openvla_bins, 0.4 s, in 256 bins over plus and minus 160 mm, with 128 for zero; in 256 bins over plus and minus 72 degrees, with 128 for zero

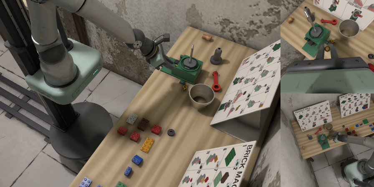R 130 -121 1114, 67 35 65, 14 80 -58, 19. Camera 1765, -3 -58 -82

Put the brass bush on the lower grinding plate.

170 71 113 129 134 137 0
